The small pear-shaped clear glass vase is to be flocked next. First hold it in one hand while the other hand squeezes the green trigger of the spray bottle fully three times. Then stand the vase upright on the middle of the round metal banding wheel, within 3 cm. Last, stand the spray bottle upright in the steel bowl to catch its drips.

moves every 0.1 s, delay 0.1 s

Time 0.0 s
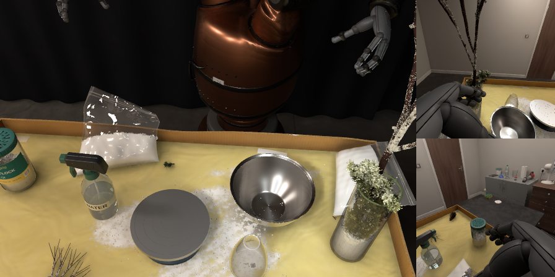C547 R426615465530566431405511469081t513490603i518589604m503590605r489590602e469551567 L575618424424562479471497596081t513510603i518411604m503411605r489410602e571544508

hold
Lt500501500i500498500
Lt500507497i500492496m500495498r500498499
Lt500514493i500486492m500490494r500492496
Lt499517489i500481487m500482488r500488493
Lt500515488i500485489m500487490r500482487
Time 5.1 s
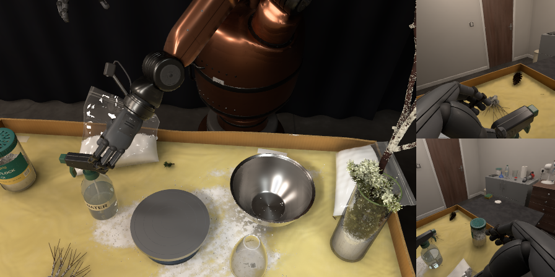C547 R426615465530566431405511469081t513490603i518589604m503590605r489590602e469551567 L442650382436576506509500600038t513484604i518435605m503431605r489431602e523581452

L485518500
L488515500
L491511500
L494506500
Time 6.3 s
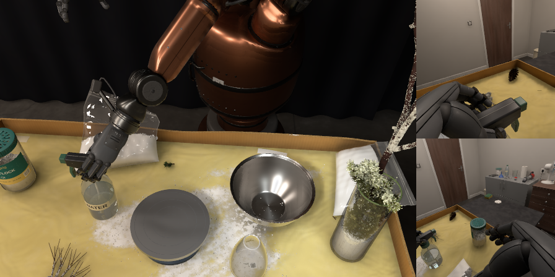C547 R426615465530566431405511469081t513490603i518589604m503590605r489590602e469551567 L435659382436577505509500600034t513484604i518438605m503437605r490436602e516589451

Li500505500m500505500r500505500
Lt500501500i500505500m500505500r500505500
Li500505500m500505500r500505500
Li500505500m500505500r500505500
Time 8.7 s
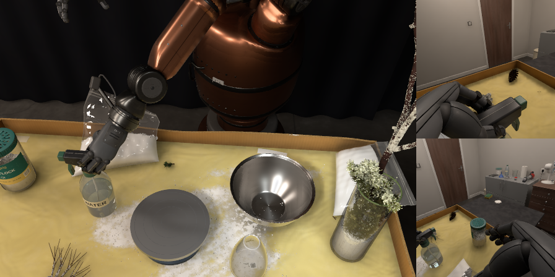C547 R426616465530566431406511469081t513490603i518589604m503590605r489590602e469551567 L436655382436577505509501600018t514482605i519452606m504452605r490453603e518586452

L516473514500496500500
L524475521500494500500t502464485i497520490r500507497
L532480525499491500500
L540485527499489500500
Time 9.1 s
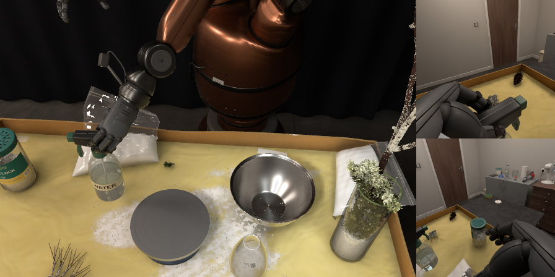C547 R426615465530566431405511469081t513490603i518589604m503590605r489590602e469551567 L445645390436577499500501600018t514482605i519452606m504452605r489453603e517571466

L546489527499488499500e485475556
L551494524500488499500e483484555
L552498520499488500500e482493549
L554501516499487500500e484499541
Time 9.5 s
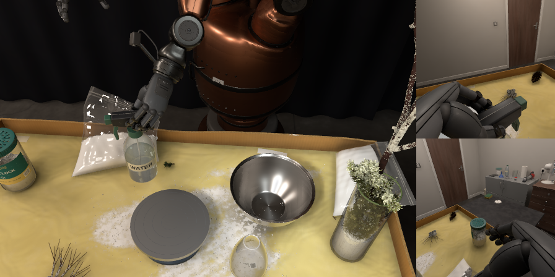C547 R426615465530566431406511469081t513490603i518589604m503590605r489590602e469551567 L466642400437576487482502598018t514483605i519452606m504452605r489453603e510563489

L554504513499487499500e484505533
L552509509500488499500e483510522
L548513505500489499500m499508496r501508496e480516513
L539517502499491499500e479520504
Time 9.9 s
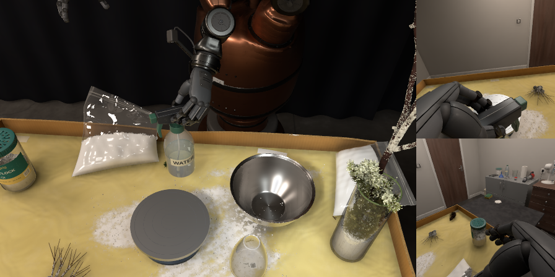C547 R426615466530566431405511469081t513490603i518589604m503590605r489590602e469551567 L489646403441577475465503594018t514483605i519452606m504452605r489453603e503567500

L529521501499494499500
L520523500500496499500e480525495
L511522500e479528496
L505516500500499500500
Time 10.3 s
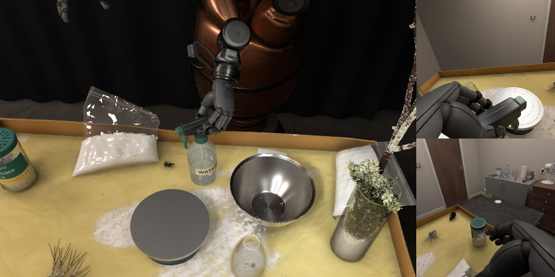C547 R426616465530566431405511469081t513490603i518589604m503590605r489590602e469551567 L498656403443577471459504591018t514483605i519452606m502452605r489454602e494578498

L501511501
L501507501
hold
L500501501t500464485i497520490r502507497
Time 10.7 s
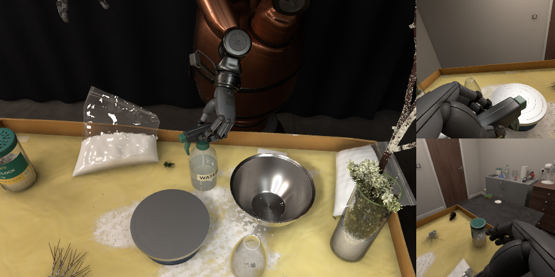C547 R426615465530566431405511469081t513490603i518589604m503590605r489590602e469551567 L498659403443577471458504591018t514483605i519452606m502452605r489454602e491582497

hold
hold
L500499500
hold
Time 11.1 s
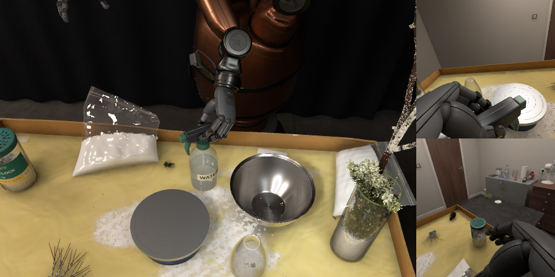C547 R426615466530566431405511469081t513490603i518589604m503590605r489590602e469551567 L498659403443577471459504591018t513482605i518452606m502452605r490453602e491582497

hold
hold
hold
hold
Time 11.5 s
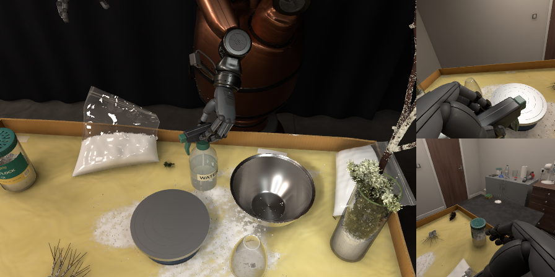C547 R426615466530566431405511469081t513490603i518589604m503590605r489590602e469551567 L498659403443577471459504591018t513482605i518452606m502452605r490453602e491582497

hold
hold
hold
Lt499472491i499516493m501506497r501505498
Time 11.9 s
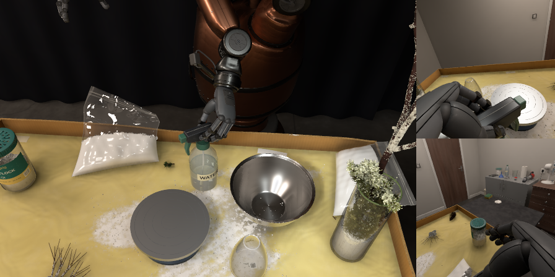C547 R426615465530566431405511469081t513490603i518589604m503590605r489590602e469551567 L498659403443577471459504591018t513482605i518452606m502452605r490453602e491582497

Lt499490498i499506498m501502499r500502499
Lt500501500i499499500m500499500r500499500
Lt500503500i499496500m499497500r500497500
Lt500504500i500495500m499495500r500496500
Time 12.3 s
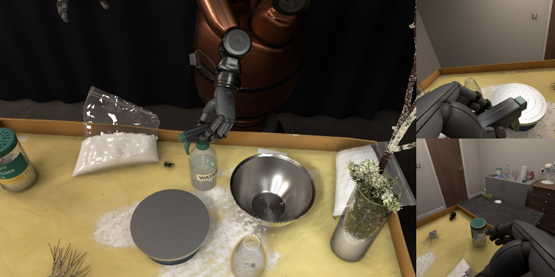C547 R426615465530566431405511469081t513490603i518589604m503590605r489590602e469551567 L498659403443577471459504591022t513485605i518450606m503450605r490452603e491581497

Lt500507499i500485499m500488499r500485500
Lt500502499i499487499m501488500r500489499
Lt500498500i499492500r500492499
Lt499500500i500494500m501492500r500491500
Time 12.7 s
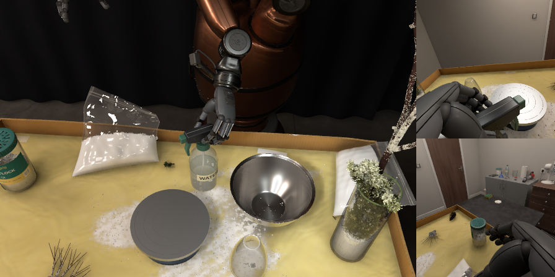C547 R426615466530566431405511469081t513490603i518589604m503590605r489590602e469551567 L498659403443577471459504591038t513488604i517437605m503438605r490440602e491581497

L502498501t499507500i500490500m500488500r500487500
L505495503r500488500
L510487506t500506500i500493500
L514479507
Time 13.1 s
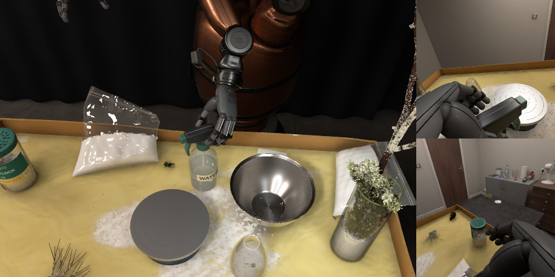C547 R426615465530566431406511469081t513490603i518589604m503590605r489590602e469551567 L499657404443577471459504591053t512494604i518428605m503428605r490428602e492580498

L518472503
L521470496t500504500i500495500m500495500r500495500
L522475482501501499500t500516499i500487500m500484500r500487500
L522482468502502497500t500522495i500477494m500480497r500482497e531478468
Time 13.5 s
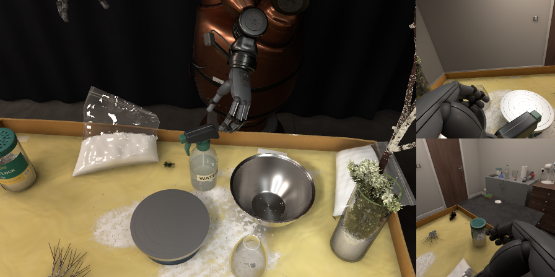C547 R426615466530566431406511469081t513490603i518589604m503590605r489590602e469551567 L509645403443577472459504591067t512500605i518421606m503421605r490421602e503568497

L522492457503502497500i500482494m500482496r500484497e530487458
L523499452503501497500t500510495m500489496r500487496e526497453
L522507452502501497500i500496497e520507452
L520512454502502497500i500497497e516514453
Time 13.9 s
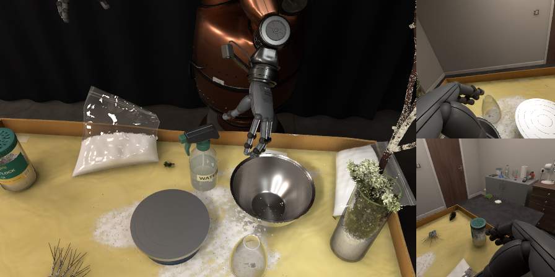C547 R426615465530566431405511469081t513490603i518589604m503590605r489590602e469551567 L517643385446581476461502592081t512518599i518406602m503404601r489404599e512564483

L520518455502502497500i500497497r500499499
L520523456502501498500t500500499i500497497
L519527459501501498500
L518530461501501497500i500497497
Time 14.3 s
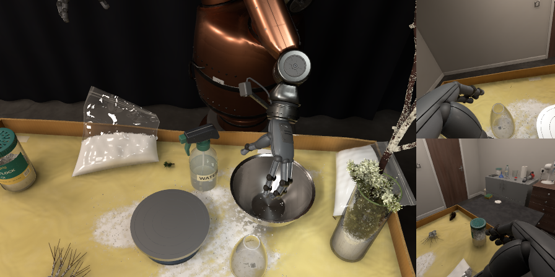C547 R426615465530566431405511469081t513490603i518589604m503590605r489590602e469551567 L527654364449584480464500593081t513518599i517406602m503403601r489402598e519577458

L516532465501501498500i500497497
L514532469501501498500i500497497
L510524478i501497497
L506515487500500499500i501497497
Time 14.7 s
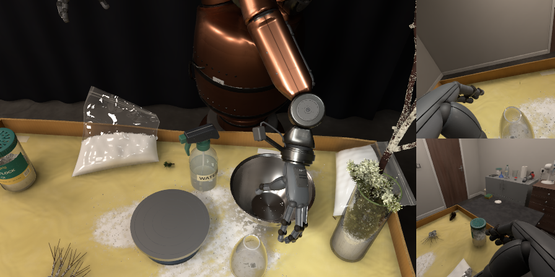C547 R426615465530566431405511469081t513490603i518589604m503590605r489590602e469551567 L533667351452586482465500594081t513518599i517406602m503403601r489402598e524591445

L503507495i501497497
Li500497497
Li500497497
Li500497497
